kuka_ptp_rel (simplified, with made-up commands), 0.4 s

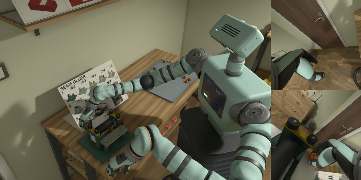R joints 55 24 -18 52 63 -72 8, 667 -198 109, 0 1 -100, 91 41 0, 14, tips 13 26 104, 20 53 106, 5 51 105. L joints 68 63 -48 102 88 -95 80, 558 233 292, 0 1 -100, -100 0 0, 20, tips 13 -16 104, 12 -62 105, 5 -36 62. Torso joints 315. Base. Camera 597 663 992, -18 -77 -61, -97 23 0

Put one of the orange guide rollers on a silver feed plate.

R: PTP_REL {A1 0.04, A2 -0.15, A3 -0.06, A4 -0.60, A5 -0.11, A6 0.55, A7 -0.47}
R: GRIP(0.0)
R: SET_thumb({thumb_x -1.3, thumb_y -0.1, thumb_z 0.1})
L: PTP_REL {A1 0.02, A2 -0.05, A3 -0.02, A4 -0.08, A5 -0.01, A6 0.01, A7 -0.04}
L: GRIP(20.2)
